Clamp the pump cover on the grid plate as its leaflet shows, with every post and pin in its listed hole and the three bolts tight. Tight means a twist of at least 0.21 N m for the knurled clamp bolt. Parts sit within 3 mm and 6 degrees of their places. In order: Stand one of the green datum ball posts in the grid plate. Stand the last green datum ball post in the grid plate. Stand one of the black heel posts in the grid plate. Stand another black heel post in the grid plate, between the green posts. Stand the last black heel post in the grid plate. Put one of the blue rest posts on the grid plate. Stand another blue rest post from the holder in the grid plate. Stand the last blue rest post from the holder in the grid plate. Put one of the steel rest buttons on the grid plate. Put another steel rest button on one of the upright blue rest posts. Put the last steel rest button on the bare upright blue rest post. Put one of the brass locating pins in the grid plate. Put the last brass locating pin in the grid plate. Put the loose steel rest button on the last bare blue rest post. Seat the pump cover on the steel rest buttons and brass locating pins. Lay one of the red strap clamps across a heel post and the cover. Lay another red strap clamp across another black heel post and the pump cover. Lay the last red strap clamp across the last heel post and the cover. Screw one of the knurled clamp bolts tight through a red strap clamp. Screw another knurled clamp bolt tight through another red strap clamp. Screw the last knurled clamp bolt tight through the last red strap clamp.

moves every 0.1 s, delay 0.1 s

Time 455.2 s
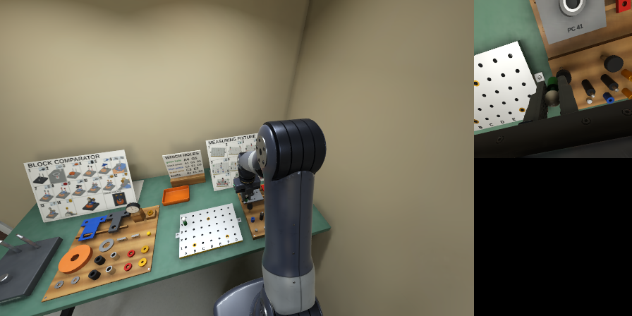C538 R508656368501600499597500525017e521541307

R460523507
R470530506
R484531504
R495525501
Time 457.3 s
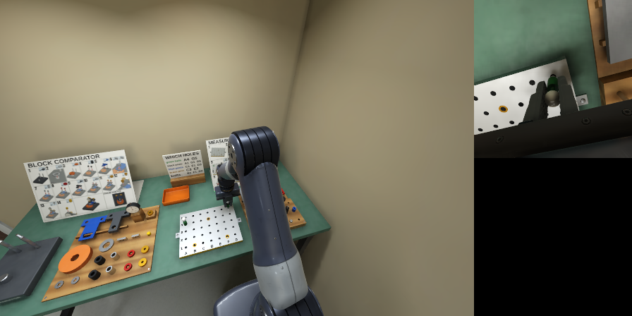C538 R488675372500600499597500525017e509552320

R501505499
R500505499
R500505499
R501505499
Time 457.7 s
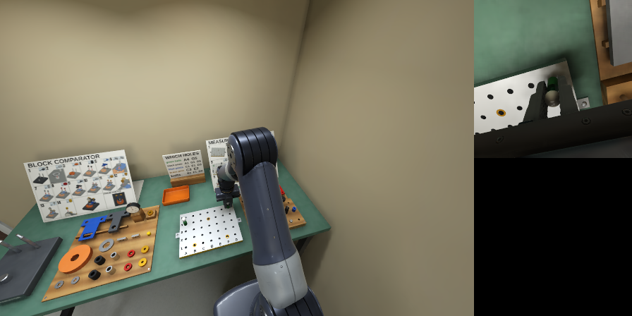C538 R488677372500600499597500525017e508553322

hold
hold
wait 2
R500500499500500500510
R500500499500500500507
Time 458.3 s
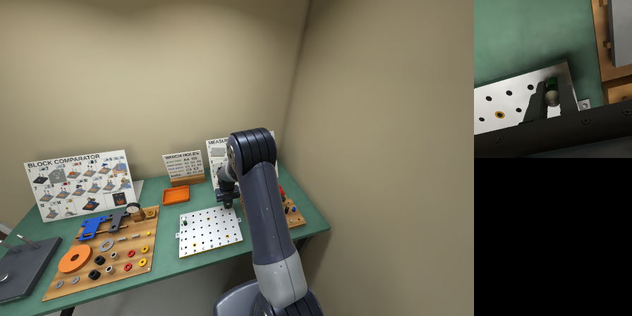C538 R488678372500600499597500525017e508553322

R501500500
hold
R501494500
R500484499
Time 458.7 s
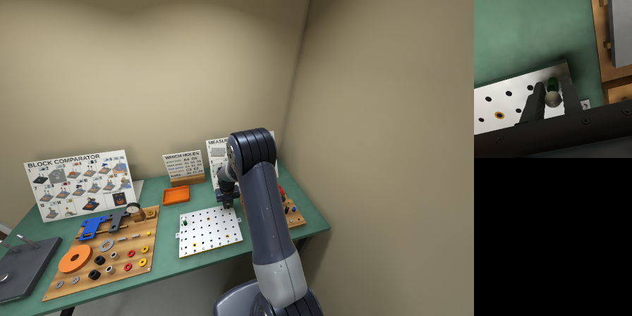C538 R488678372500600499597500525024e508554323

R502472499
R504462498
R513461495
R526466489
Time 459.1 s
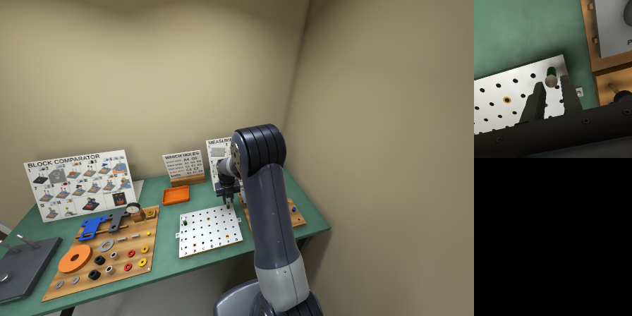C538 R490665371500600499597500525024e511548317

R537477485
R543487483
R545496482500500500500
R545501482
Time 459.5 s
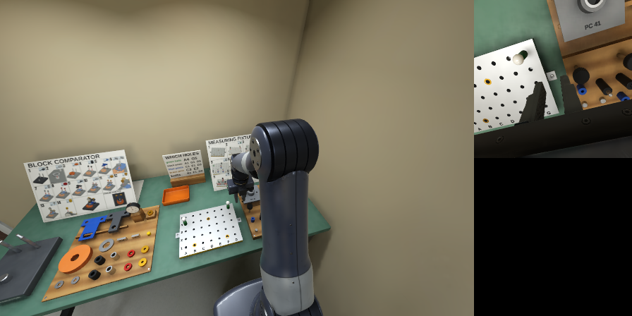C538 R506657365499600499597501525024e519541306

R544503482
R543505483
R535507486
R525510490
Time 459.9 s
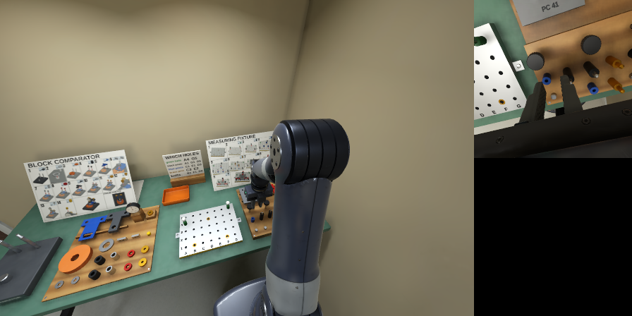C538 R524659358499600499597501525024e527538301

R514509494
hold
hold
R500500500
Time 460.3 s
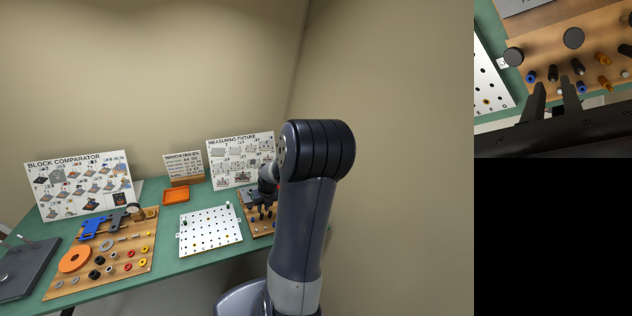C538 R529662356499600499597501525024e530538302

hold
R501504500
R501511499
R501518498
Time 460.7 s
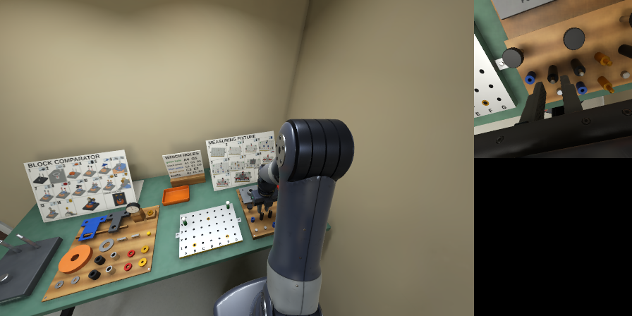C538 R529663356500600499597501525024e530538302

R500522498
R500521499
R500517500
R500511499
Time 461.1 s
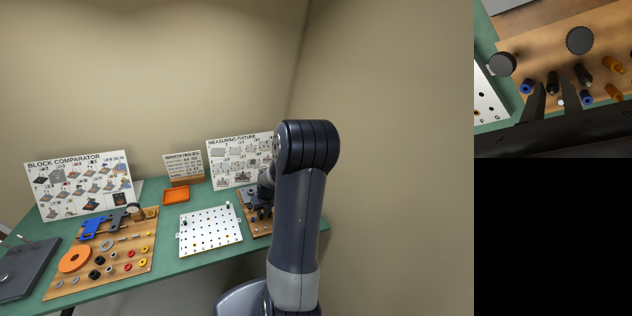C538 R529672356500600499597501525024e530541309

R500506499
hold
hold
R500499500500500500476
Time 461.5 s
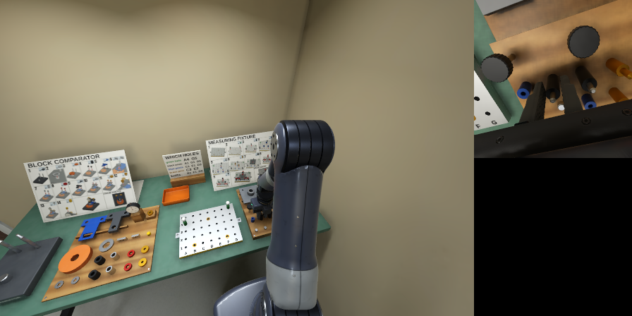C538 R529674355500600499597501525024e530543312

hold
hold
hold
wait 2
R501488499
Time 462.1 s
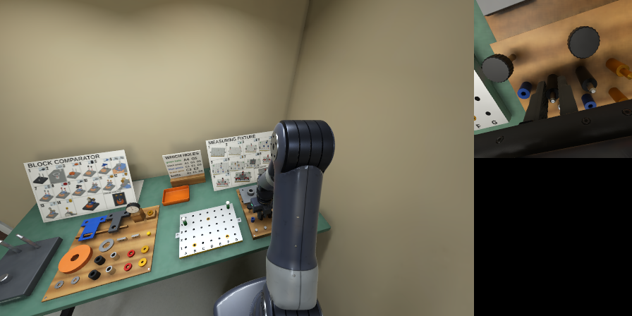C538 R529674356500600499597501525017e530543312

R498477499
R487471494
R474472489
R462482485
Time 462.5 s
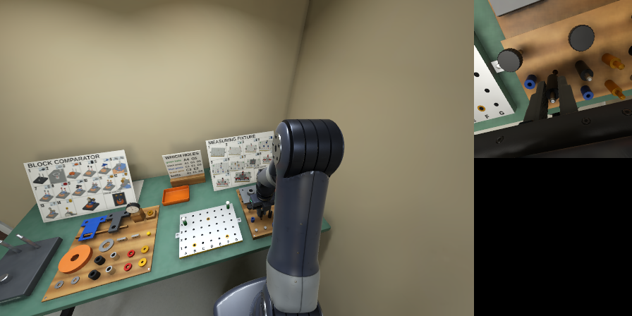C538 R527666355500600499597500525017e528539304

R454493483
R451501481500500501500
R452503481
R452503481
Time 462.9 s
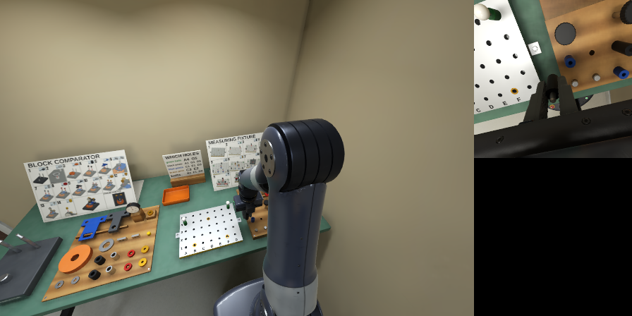C538 R508662348500600499597500525017e522537297

R451504481
R450504481
R450504481
R452504481
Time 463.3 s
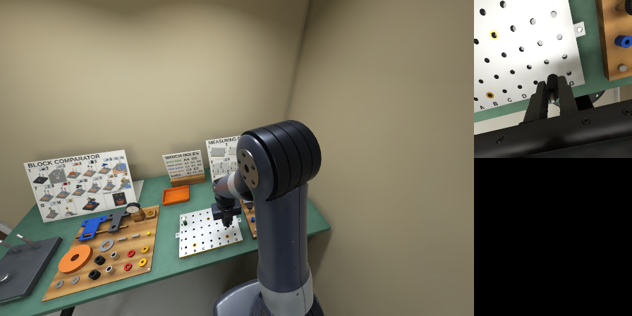C538 R487663340500600500597500525017e513537295

R451504481
R450504481
R451504481
R453505482
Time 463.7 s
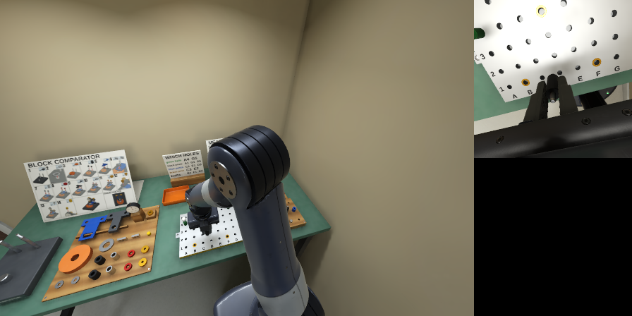C538 R466665331500600500597500525017e503539294

R457507484
R468510488
R479512492
R490508496
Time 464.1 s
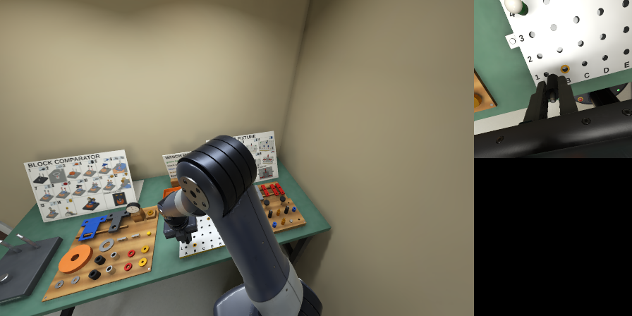C538 R448668325501600500597500525017e492544294

hold
hold
hold
R503501499
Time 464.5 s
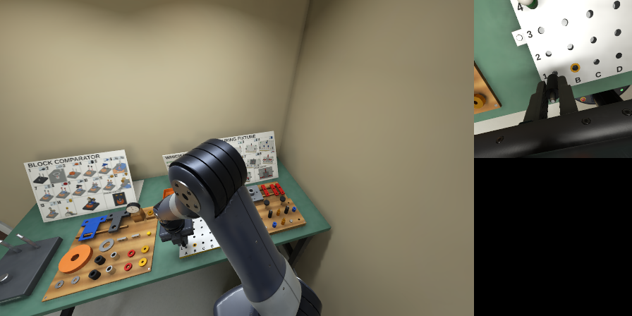C538 R445670324500600499597500525017e490545294

R504502499
R503502499
R502502499
R501504500
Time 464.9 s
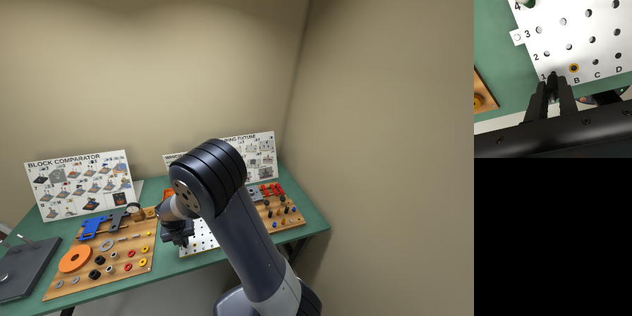C538 R446671323500600499597500525017e490545294

R501505500
R501504500
R501504500
R501505500
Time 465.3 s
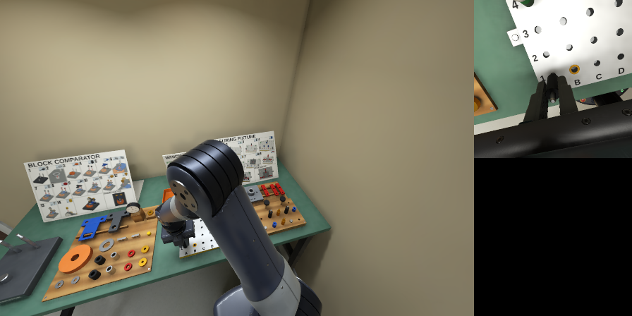C538 R446673323500600499597500525017e488546295

R501506500
R501505500
R501504500
R501502499
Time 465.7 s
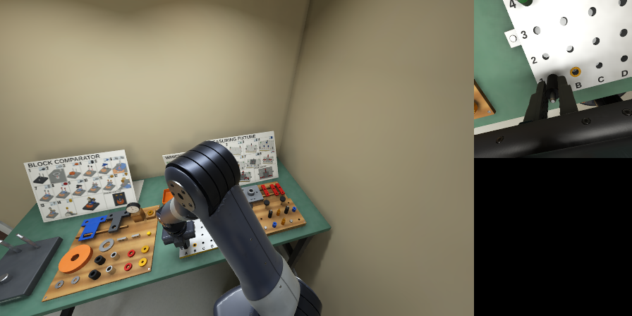C538 R446676323500600499597500525017e487547296

hold
hold
R501501500499500500510
R501501500499500500506
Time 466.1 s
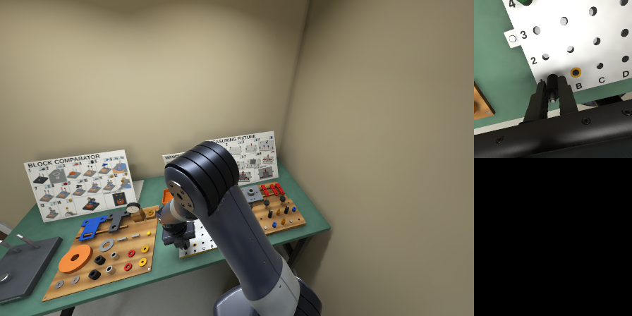C538 R446676323500600500597500525017e487547296

hold
hold
R501493499
R501481499
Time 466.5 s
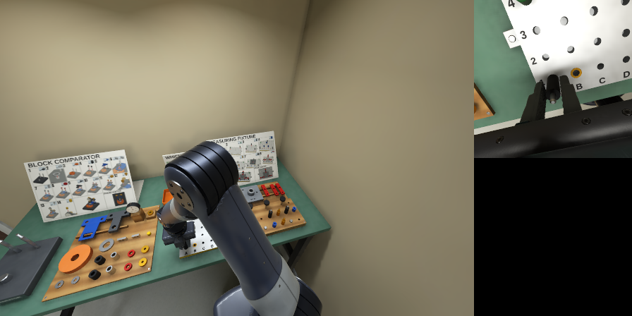C538 R446676323500600499597500525023e486548297

R504469501
R509460503
R521464507
R537478513
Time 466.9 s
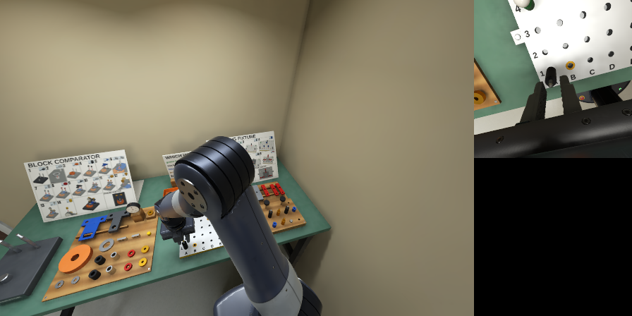C538 R448665324500600499597500525023e494542292

R548492517500500500503
R552498519
R554499519
R552500519
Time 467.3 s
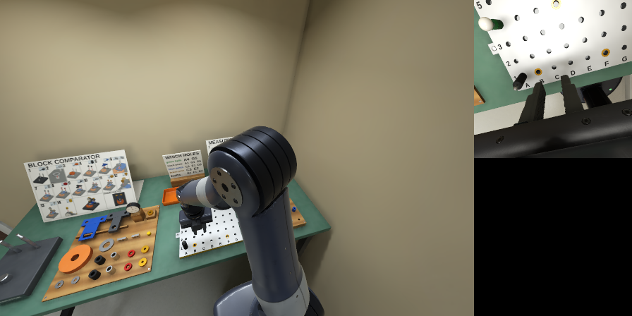C538 R466659331499600499597501525026e507537291

R552500519
R552500519
R553499519
R552499519
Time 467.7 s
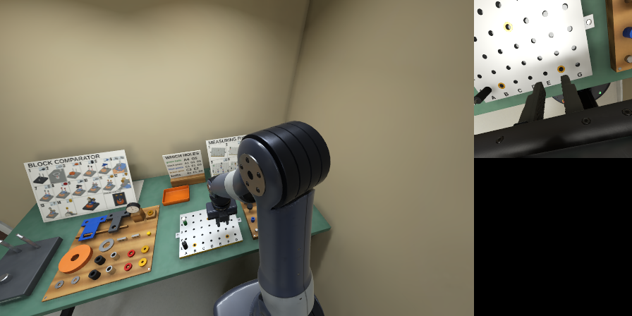C538 R488659339499600499597502525026e516535291

R553500519
R553500519
R552500519
R553500519
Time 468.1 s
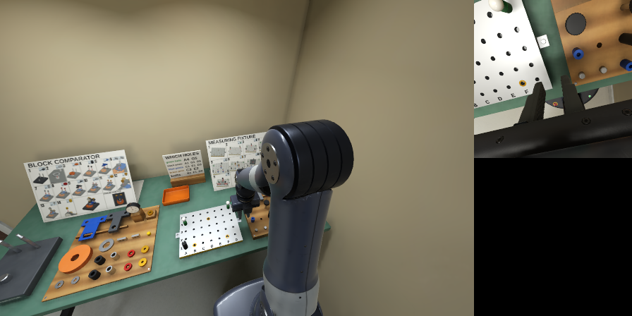C538 R510658347498600499597502525026e523535294

R551500519
R550501519
R542505516
R529510511
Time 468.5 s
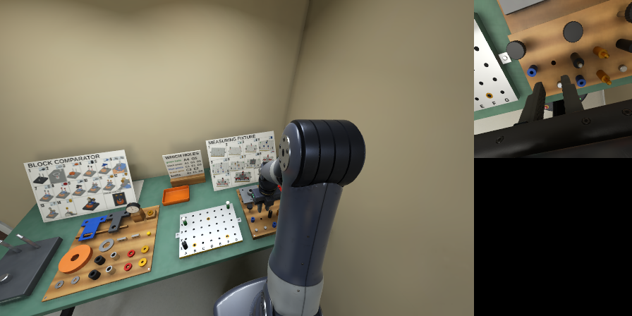C538 R532658355498600499597502525026e531537299

R516510506
R507505503
hold
hold
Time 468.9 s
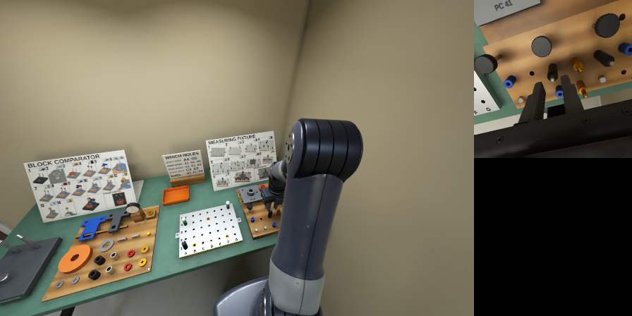C538 R540662358499600499597502525026e534539304

hold
R500500499
hold
R499500499
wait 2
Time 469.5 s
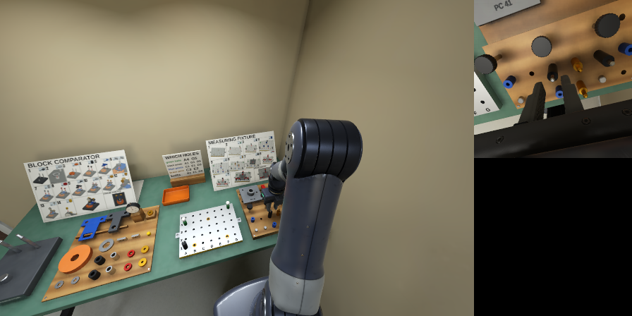C538 R540662358499600499597501525026e534539304

hold
R500507500
R500516500
R500521500
R500522500
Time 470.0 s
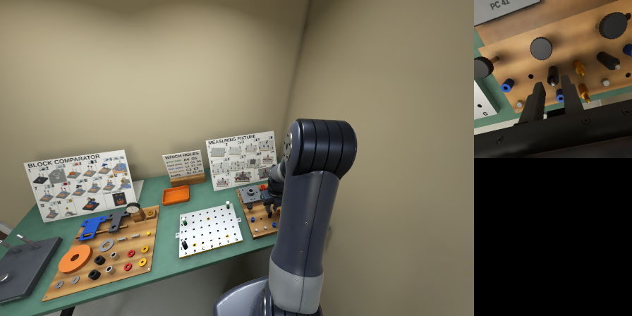C538 R540667358499600499597501525026e534540306

R500519499
R500513499
R500508500
R500504500
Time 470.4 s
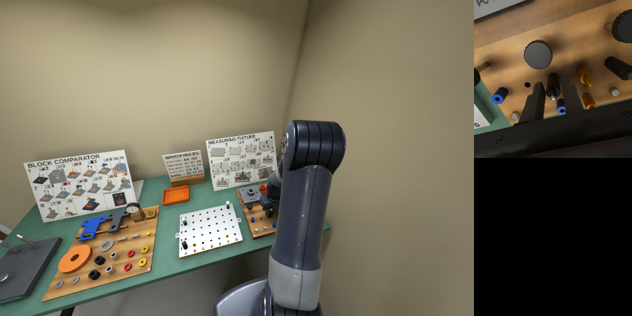C538 R540674358499600499597501525026e535544313

hold
hold
R501499499500500500474
hold
hold
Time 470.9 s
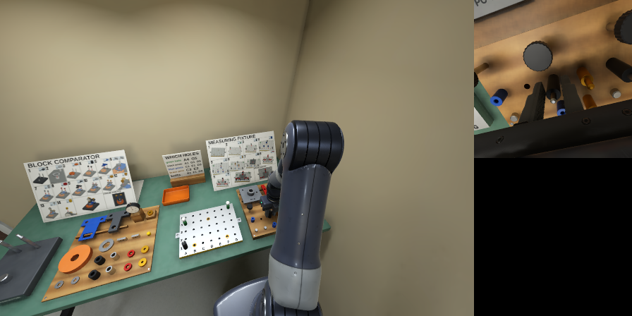C538 R540674358499600499597501525023e535544313

hold
hold
hold
R500489500
R498476500
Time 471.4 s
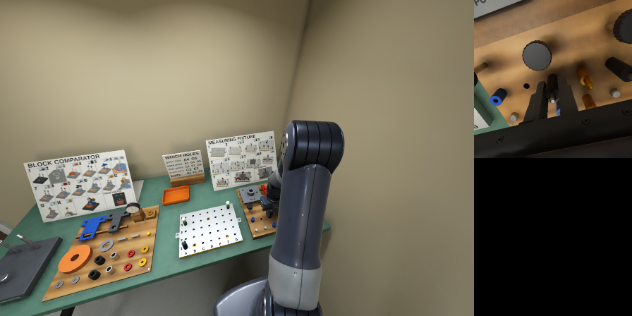C538 R540674358499600499597501525017e535544313

R491466500
R482463500
R469469502
R457479503500500500500
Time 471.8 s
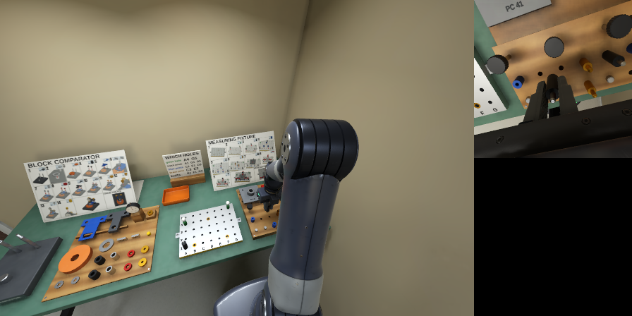C538 R534660359499600499597501525017e532539303

R451488504
R449494504
R448499504
R448500504
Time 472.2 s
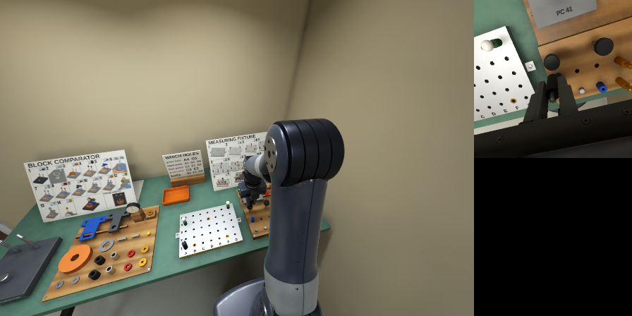C538 R513655361500600499597500525017e525538300

R448500504
R448500505
R449500505
R449502504
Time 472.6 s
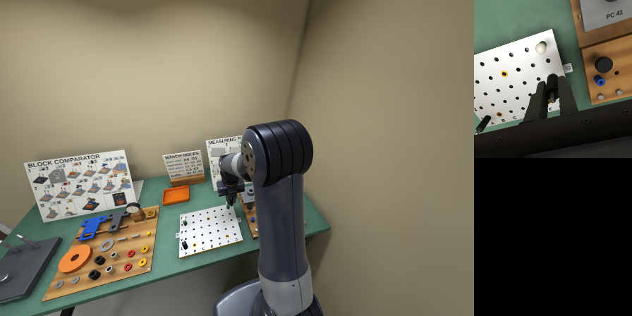C538 R490655362500600499597500525017e516540303

R449506504
R452512504
R461522503
R471529503501500500500
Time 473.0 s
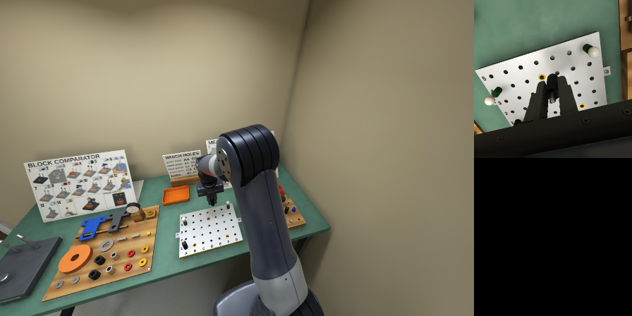C538 R469659364500600499597500525017e505545309

R485529502
R495525500
R501514499500500501500
hold
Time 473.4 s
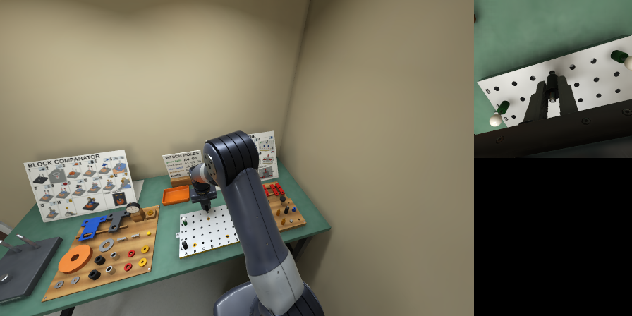C538 R463671365501600499597500525017e497552315

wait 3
R501499500
R502498500
hold
hold
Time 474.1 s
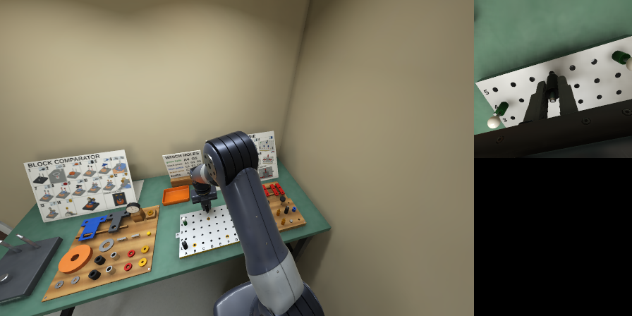C538 R463671365500600499597500525017e497552315

hold
R500501500
R499503500
R499504500
R500504499
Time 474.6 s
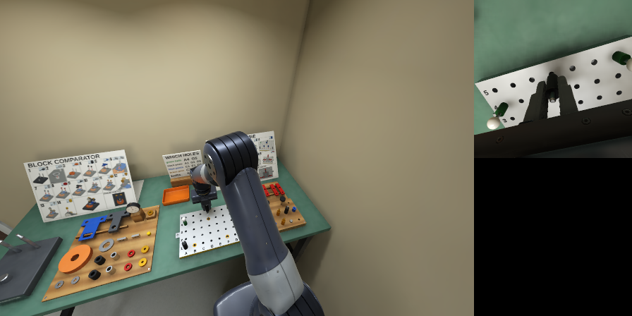C538 R463672365500600499597500525017e497553316

R500504499
R501504499
R501504500
R501505500
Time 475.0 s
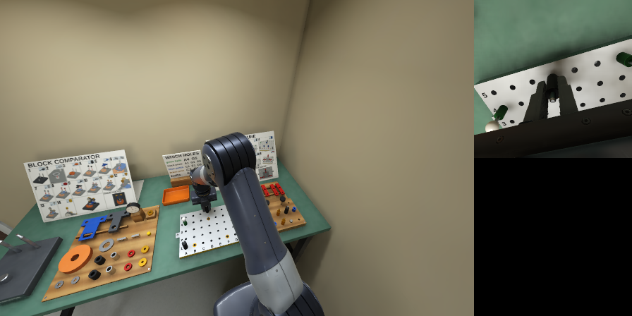C538 R463674365500600499597500525017e496554317

R501505500
R501504499
R501502499
hold
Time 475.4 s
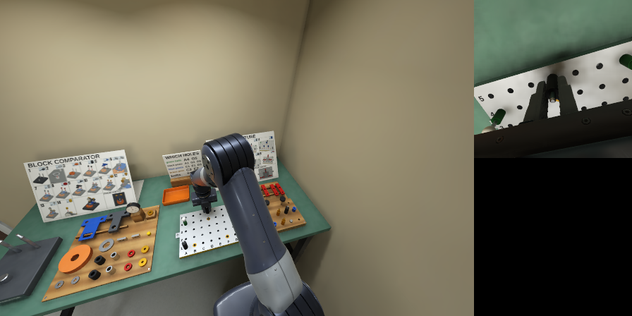C538 R463676365500600499597500525017e495555318

hold
R501501499500500500510
R501501499500500500506
hold
hold
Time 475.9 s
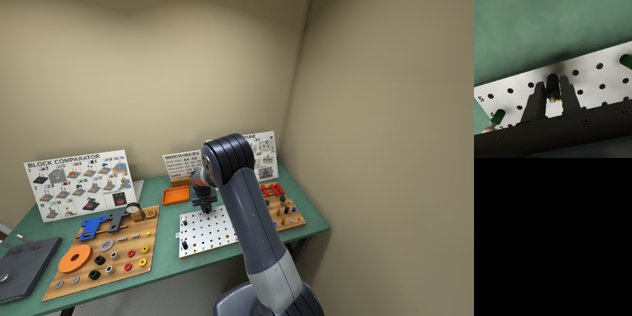C538 R463677365500600499597500525023e495555318

R501493499
R501482499
R504469499
R508460500
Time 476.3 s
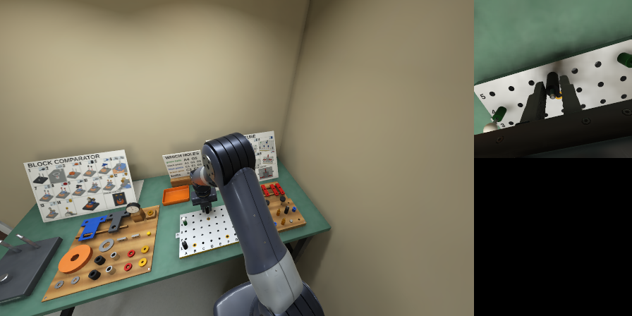C538 R463673365500600499597500525023e496553316

R521464500
R539478499
R551490499500500500503
R555496499
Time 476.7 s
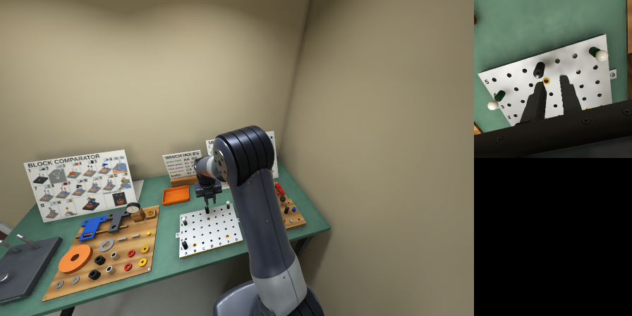C538 R472660365500600499597500525023e505546310

R555499499
R555500498
R554499499
R554499499
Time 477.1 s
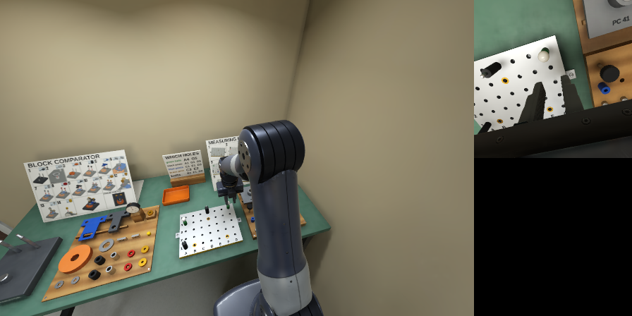C538 R495659365499600500597501525026e516541307

R555499499
R554499499
R555499499
R554499499
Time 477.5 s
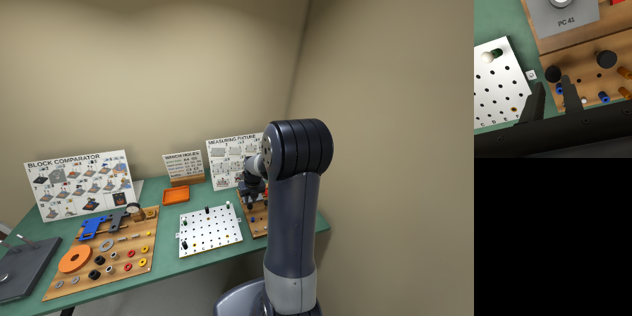C538 R518659364499600500597501525026e526540305

R553499499
R554500499
R554500499
R552501499499500499500
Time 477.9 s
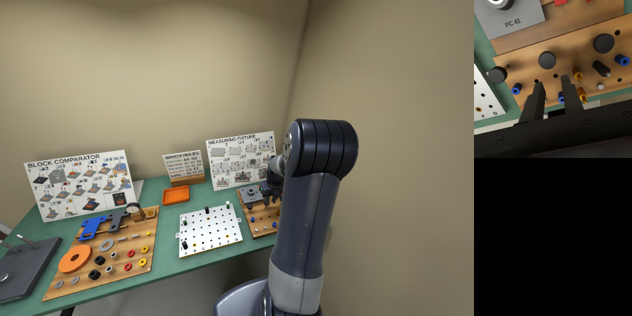C538 R542658364499600500597501525026e535539305

R542504499
R530510500
R516510500
R506505500
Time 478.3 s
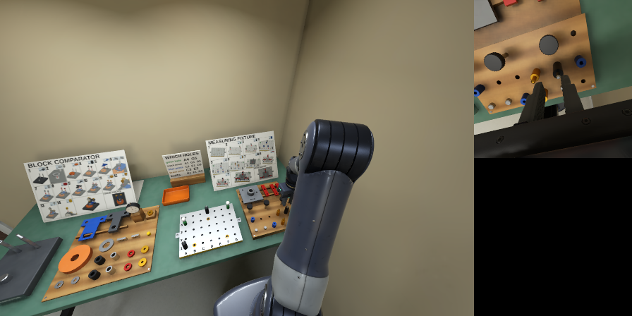C538 R560661364499600499597501525026e542542308

hold
hold
hold
hold
hold
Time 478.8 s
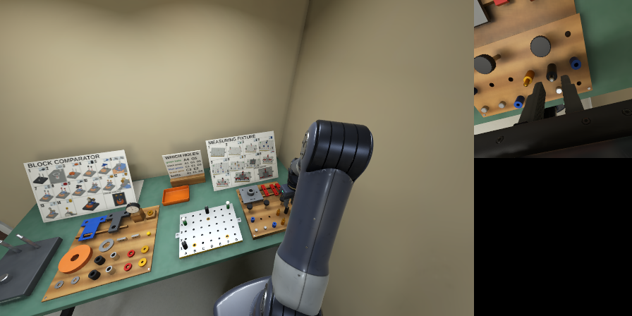C538 R561662364500600499597500525026e543542308

R499500500
hold
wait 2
R500507500
R499515500501500501500
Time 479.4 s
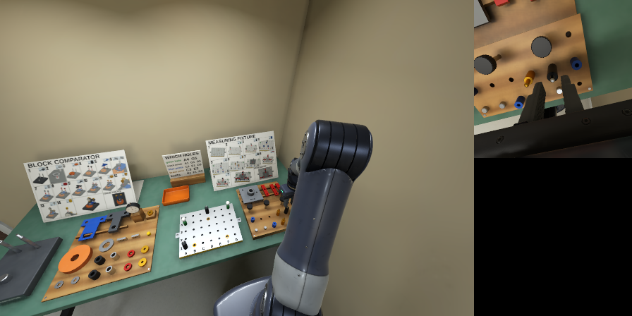C538 R561662364500600499597500525026e543542309

R499520500
R500522499500500500500
R500519500
R500513500
